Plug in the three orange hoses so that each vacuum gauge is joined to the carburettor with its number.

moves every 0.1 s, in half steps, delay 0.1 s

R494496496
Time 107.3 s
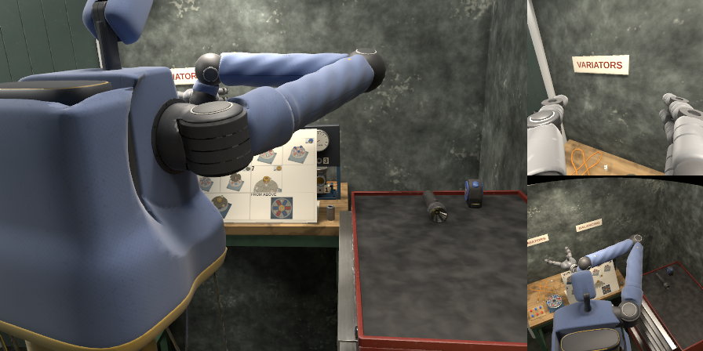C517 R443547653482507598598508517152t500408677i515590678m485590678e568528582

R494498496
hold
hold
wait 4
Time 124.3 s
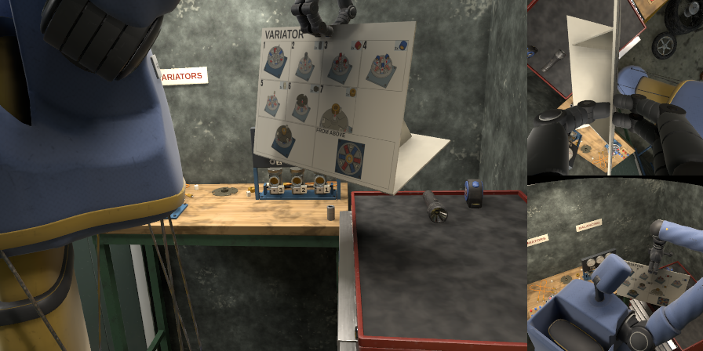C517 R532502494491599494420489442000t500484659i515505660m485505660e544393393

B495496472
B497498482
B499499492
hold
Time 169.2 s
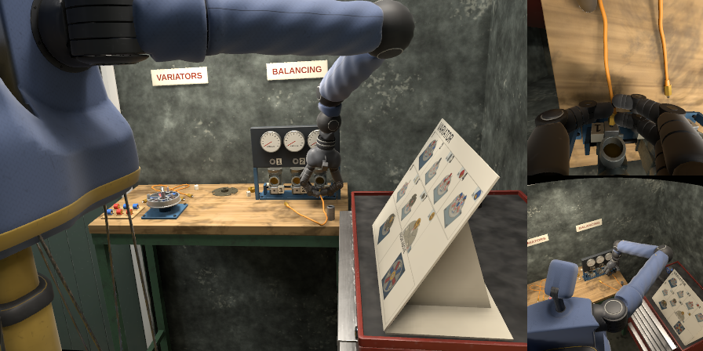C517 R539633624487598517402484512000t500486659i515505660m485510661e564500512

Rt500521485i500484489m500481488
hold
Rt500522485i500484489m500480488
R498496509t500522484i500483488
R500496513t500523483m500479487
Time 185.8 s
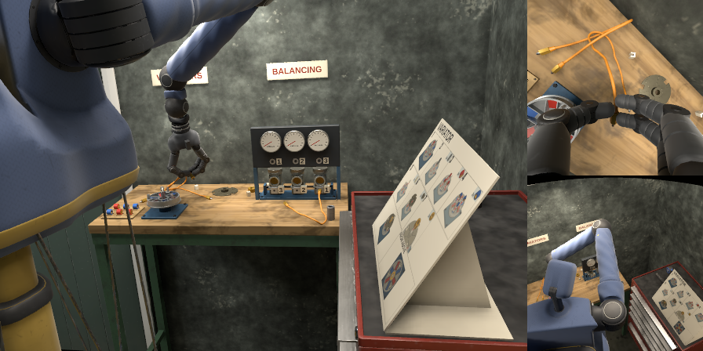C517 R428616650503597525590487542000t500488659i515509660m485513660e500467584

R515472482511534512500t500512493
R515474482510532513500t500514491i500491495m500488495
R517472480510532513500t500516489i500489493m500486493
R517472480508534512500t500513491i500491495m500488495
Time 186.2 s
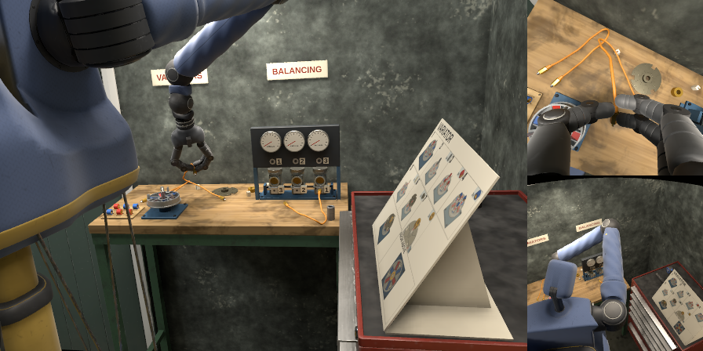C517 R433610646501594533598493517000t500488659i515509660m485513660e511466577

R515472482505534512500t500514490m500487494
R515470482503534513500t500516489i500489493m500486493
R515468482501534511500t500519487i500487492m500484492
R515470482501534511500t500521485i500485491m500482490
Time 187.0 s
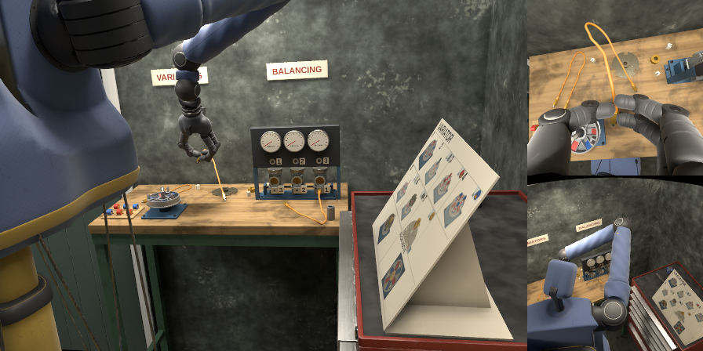C517 R441597638501593537593513465000t500489660i515508659m485513660e524463566

R512464486501536511500
R510464485501536511500
R507464485500534513500
R509464486498534512500
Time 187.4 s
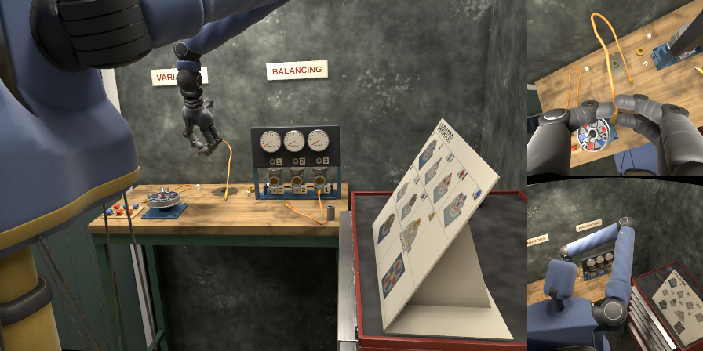C517 R444590635502593537578521441000t500489660i515508659m485513660e529461561

R507462488499534510500e511484483
R506462490501534511500e514484480
R506462490500534513500e515486479
R506462490500534513500e515486479
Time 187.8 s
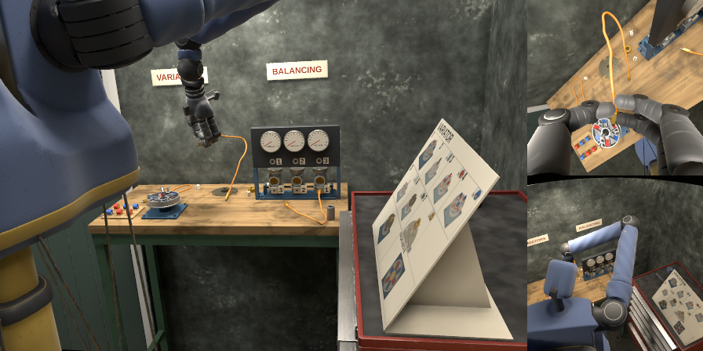C517 R447582632503593536557528423000t500489660i515508659m485513660e531457557

R503460490501534511500
R503460490501534511500
R504460493501534511500
R504462493500536513500
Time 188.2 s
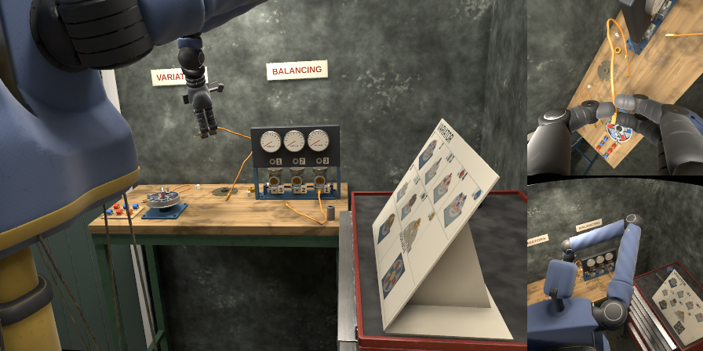C517 R448574630503593536532533411000t500489660i515508659m485513660e534453553

R503462490500536513500
R503462490501534511500
R503460490501534511500
R503460490501534511500e508480481
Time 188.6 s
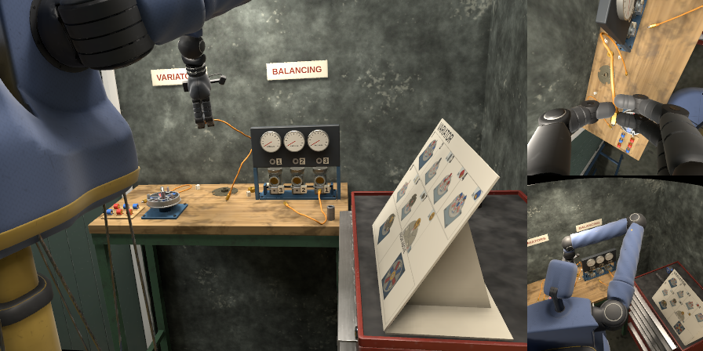C517 R450565628503593535503535406000t500489660i515508659m485513660e536450549

R504460493501534511500
R501468493499528510500
R501474493499522507500
R500484497500512503500t500523482i500484489m500479488
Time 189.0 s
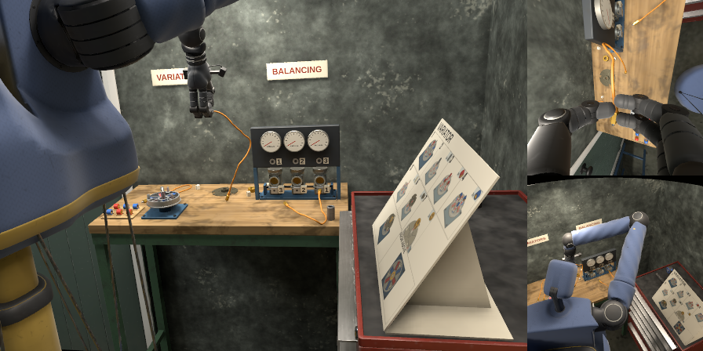C517 R451558626504594535477535409000t500489660i515508659m485513660e537446546

R498494499t500520485i500486491m500482490
Rt500517488i500489493m500484492
Rt500514491i500491495m500487494
Rt500513492i500492496m500488495
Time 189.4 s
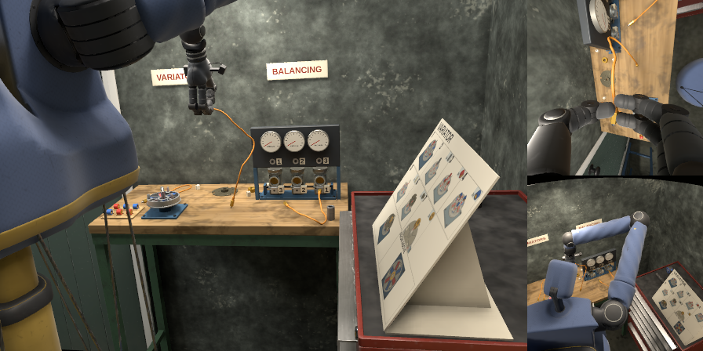C517 R452556626504594535471535411000t500489660i515508660m485513660e537445545

Rt500513491i500492495
R496498499
R494498500
hold
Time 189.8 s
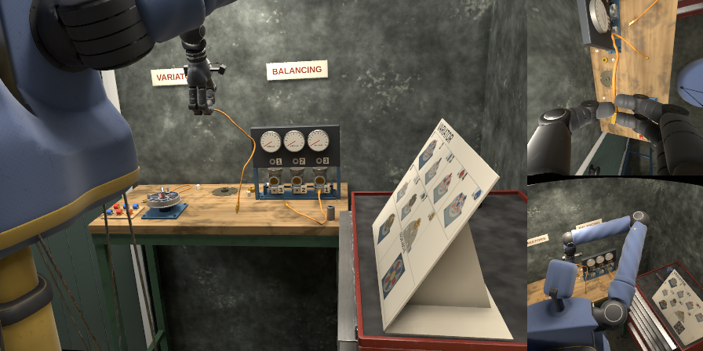C517 R452556626504594535472535411000t500488660i515508661m485512661e537445545

R496496499
hold
hold
R504520495499512504500
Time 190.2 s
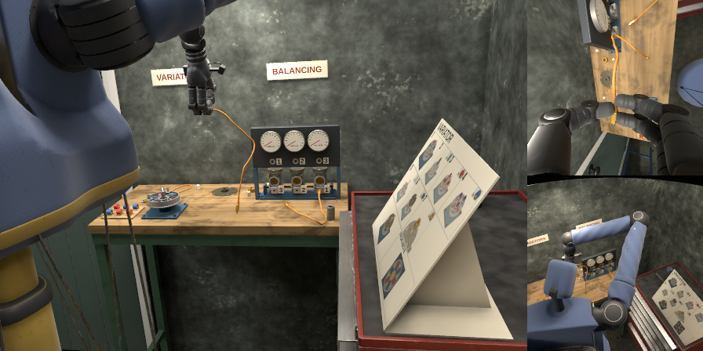C517 R452556626504594535472535411000t500488660i515508661m485512661e537445545

R511542493498526512500
R516554493500532513500
R519556493501532511500t500514490i500490494m500487494e522546492
R516558490501534511500t500517488i500489492m500485492e518544494
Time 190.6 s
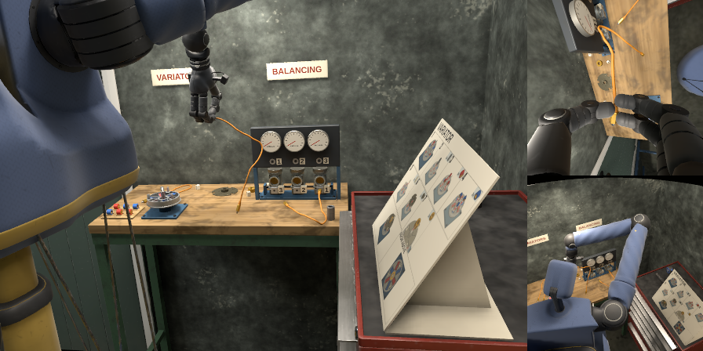C517 R454564625503594533455531416000t500488660i515508661m485512661e540452545

R513558490502534510500t500519486i500487491m500484491
R518558491504534508500t500521484i500485490m500482489
R522558490502536510500t500523482i500483489m500480488
R523556488502536510500t500521484i500485490m500482489
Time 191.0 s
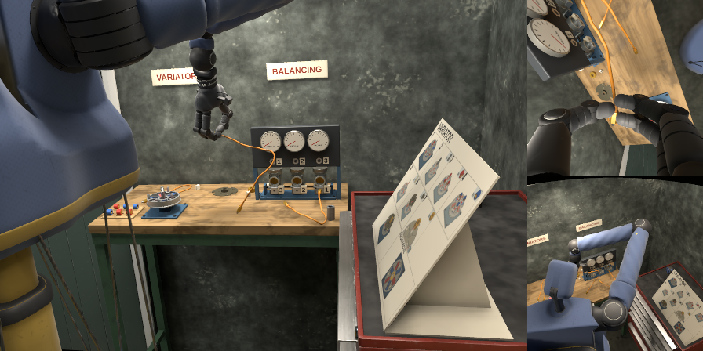C517 R459578623505594534433528431000t500489660i515508660m485512661e543462545

R523554488502534510500t500523482i500484489m500480488e519546487
R525554489502534510500e517542486
R526554488502534510500
R529552488502534510500t500525480i500482488m500478487
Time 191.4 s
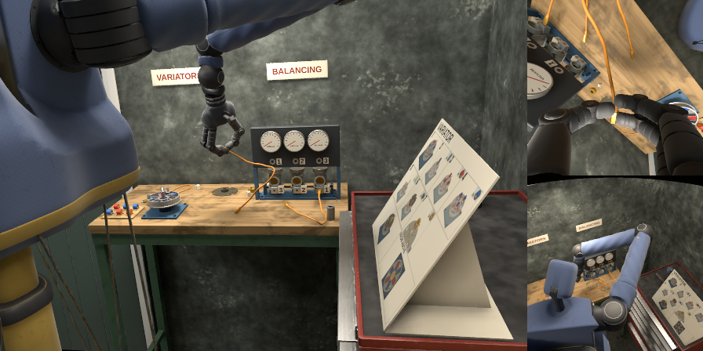C517 R465591621506594533415522453000t500489660i515507660m485512661e547472543

R532550487502534510500t500524482i500483489m500479488
R533548486502534510500t500521485i500486491m500481490
R534548484502534510500t500518487i500489492m500484491
R536548486502534510500t500515490i500491494m500486493
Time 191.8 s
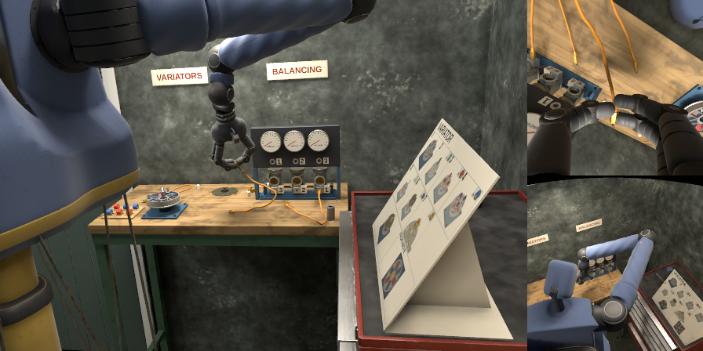C517 R473603619508594533404516478000t500489661i515507660m485512661e552482538

R536546486502534510500t500514491i500492495m500488494e523538467
R534544487500534513500e522534464
R537544490497530516500e526536454
R550550490491520516500t500515489i500490493m500487493
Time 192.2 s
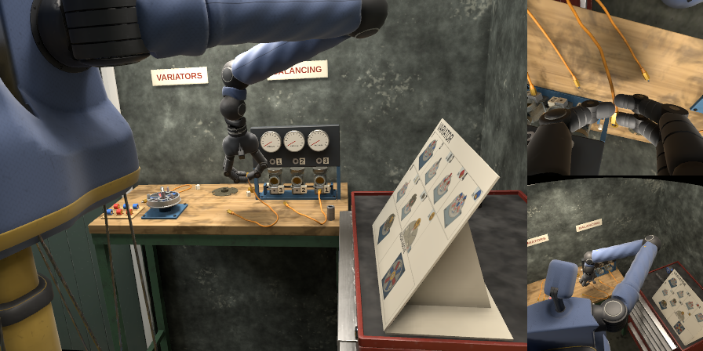C517 R482614616508595531400507504000t500489661i515508661m485512661e556491531

R561552496490508518500
R561554512488502521500t500515490i500491494
R554550532488498521500t500516488i500489493m500486492
R533540541487498518500t500518487i500488492m500484491
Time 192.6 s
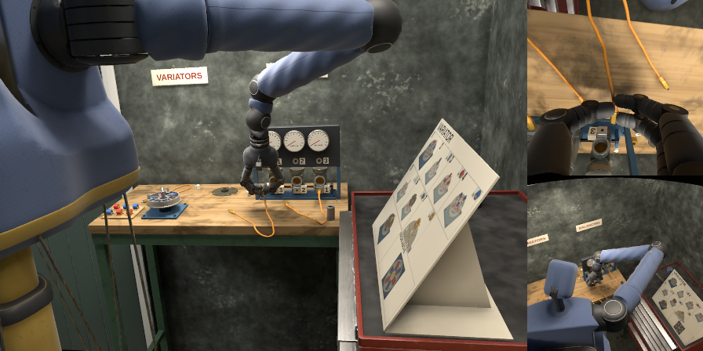C517 R494626616497597523401493514000t500489661i515508661m485512661e561499520

R510524537491498514500t500520485i500486491m500482490e488514524
R500508521t500522482i500484489m500480488
Rt500522483m500480489
R498496496500500500500t500520485i500486491m500482490
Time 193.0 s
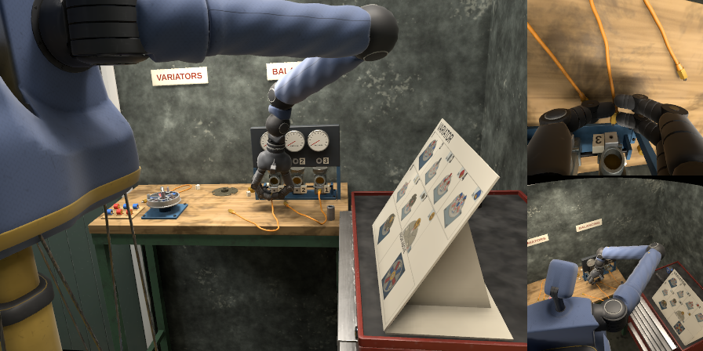C517 R499633623486598516402484513000t500489661i515507660m485512661e559502524

Rt500517488i500489493m500485492
Rt500514491i500492495m500488494
hold
hold
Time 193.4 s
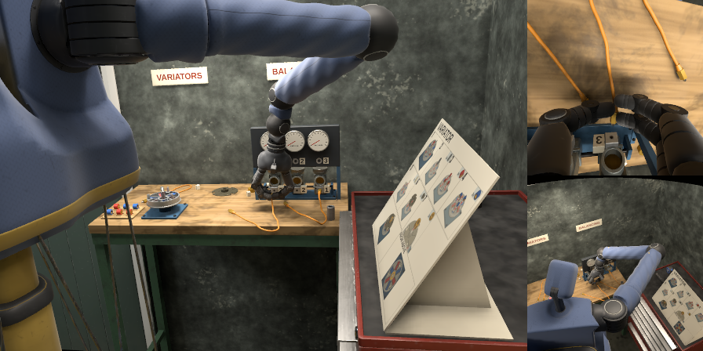C517 R499633622486598516402484513000t500489661i515508661m485512661e559502523

hold
R501496511503500500500
R503494524506500500500
R502494525
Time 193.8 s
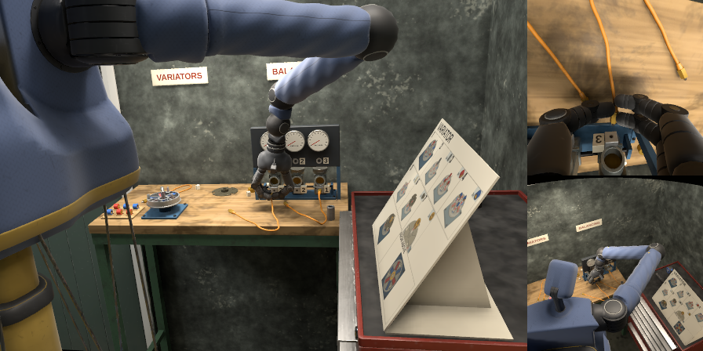C517 R499633624486598517402484513000t500489661i515508661m485512661e559502524

R500496521504500498500
R499498517
R498500512
R499498510
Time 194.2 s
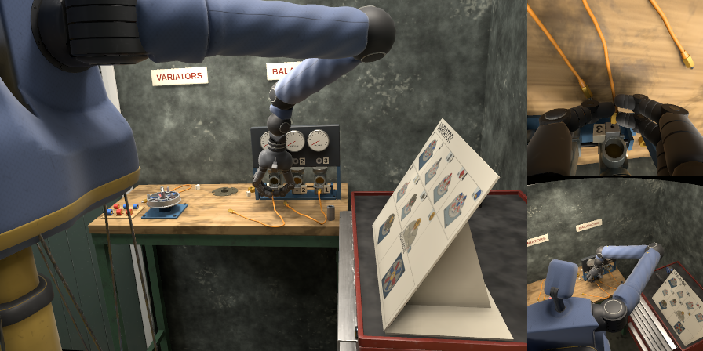C517 R500633629487597519402484512000t500489661i515508661m485512661e558503526

R499496510
R499496507t500515489i500490493m500487493
Rt500517488i500488492m500485492
Rt500519486i500486491m500483491
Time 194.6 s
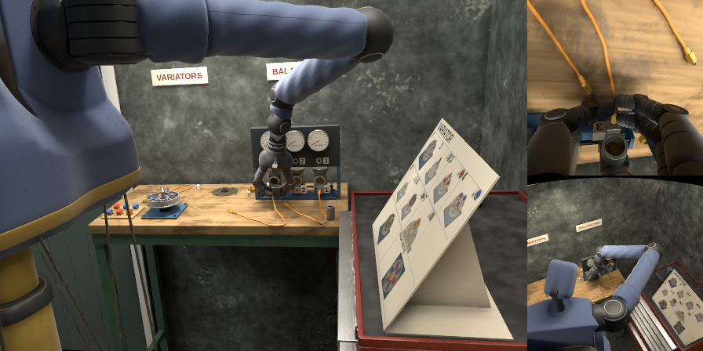C517 R500633630487597519402484512000t500489661i515508661m485512661e557503527

Rt500521484i500485490m500481489
R498496506t500524481i500482488m500478487
R498494509t500525479i500482487
R498494514
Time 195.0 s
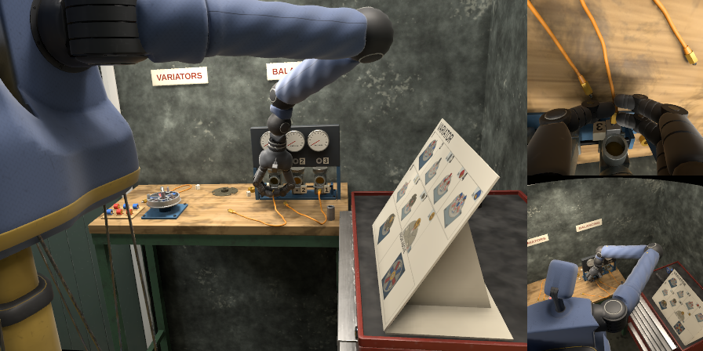C517 R500633630487597520402484512000t500489661i515507660m485512661e557503527

R500494518m500477486
R500492521
R500490521
R501490524
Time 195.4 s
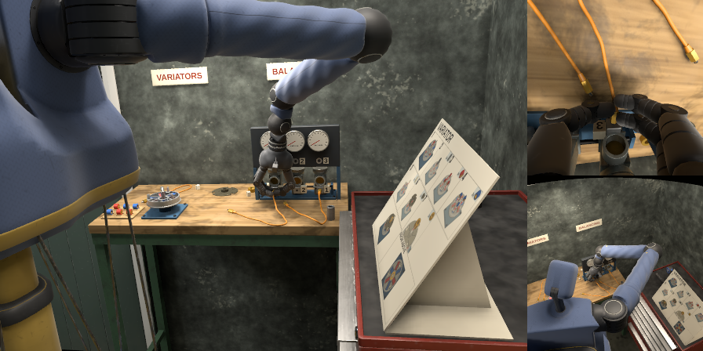C517 R500633631487597519402484512000t500489661i515507660m485512661e557504528

R499492517
R499494517
hold
hold
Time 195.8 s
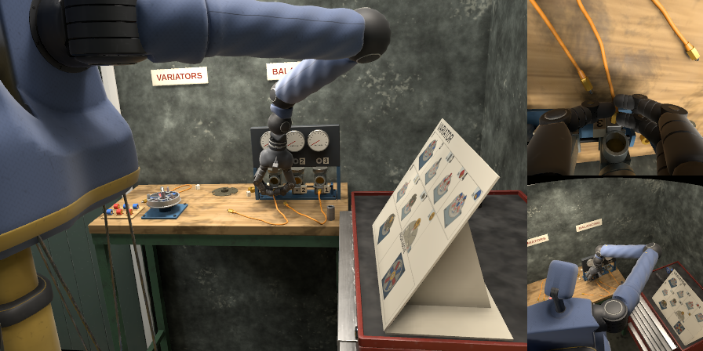C517 R501633632487597519402484512000t500489660i515507660m485512661e556504529

R500494513
R498494509
R496496502
R495496496
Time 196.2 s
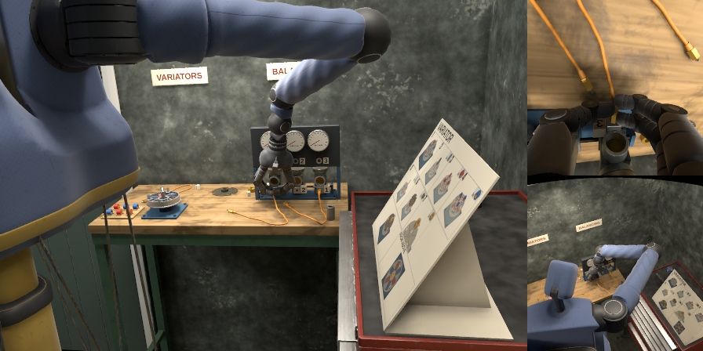C517 R501633632487597519402484512000t500489661i515507660m485512661e557504528

R495496496
hold
Rt500523482i500484489m500479488
Rt500525480i500482488m500478487
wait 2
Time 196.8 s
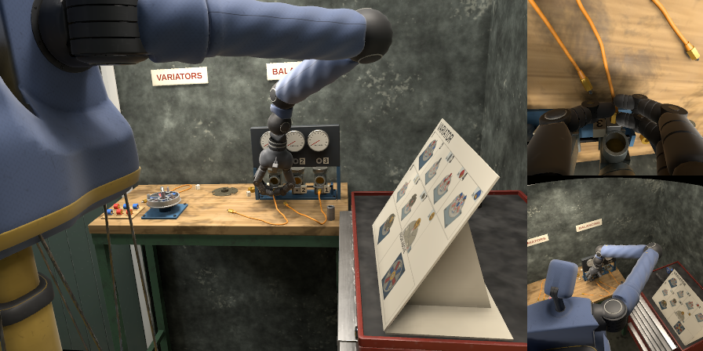C517 R501633632487597520402484512000t500489661i515507660m485512661e557504527

R496496499m500477486
Ri500483488m500478487
Rt500517486i500490492m500485491
Rt500501495i500504497m500499496
Rt500490498i500514500m500508499
R497496500t500488498i500514500m500510499
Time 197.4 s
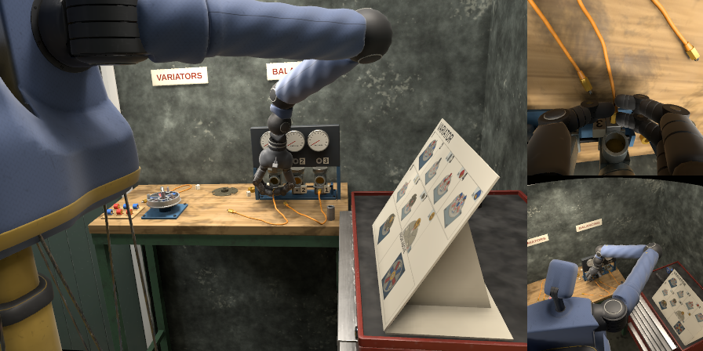C517 R500633632487597519402484512002t500487659i515510659m485512660e557504528

Rt500488500i500513502m500510501
Rt500495500i500505500m500505500
Rt500499500i500501500m500501500
R497494497t500501500e500494500
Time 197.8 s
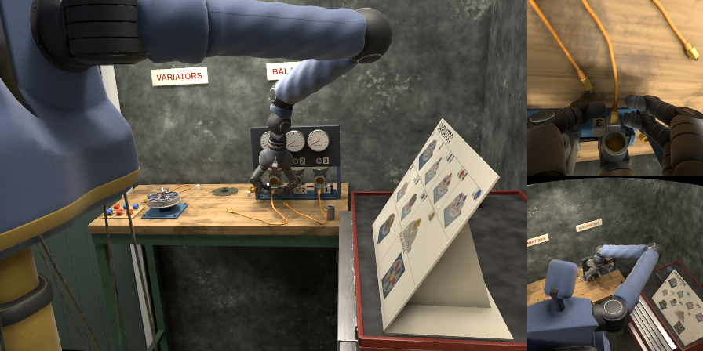C517 R500633632487597520402484512025t500476658i515523660m485522660e557504528

R499474492
R503452487
R504446485
R503454487
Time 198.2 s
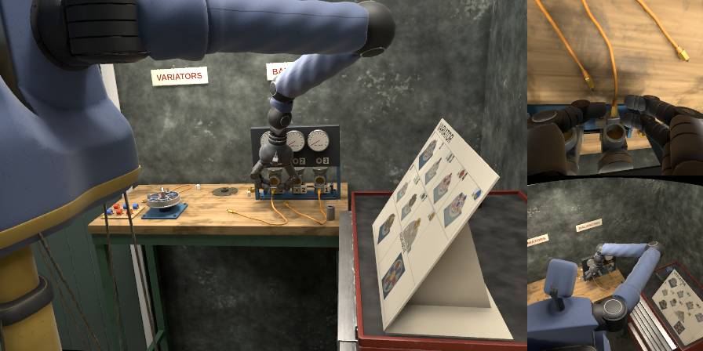C517 R501626630487597520402484512023t500476658i515522660m485522660e558500526

R502474491
hold
R497498500
hold
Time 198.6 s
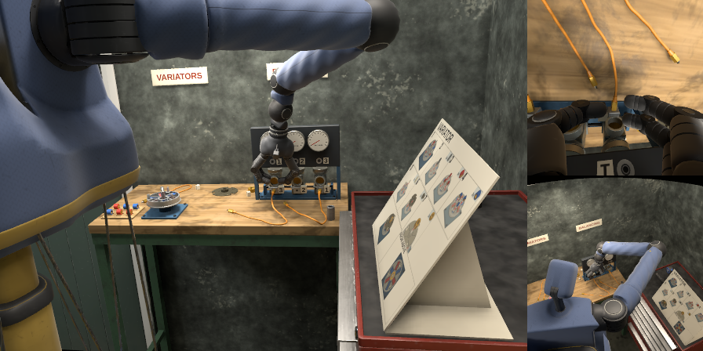C517 R502622629487597520402484512023t500476658i515522660m485522660e560497523

R497498497500498500500
R504500493501488496500
R510502488501480493500m500501500
R514502486502476491500e503488497
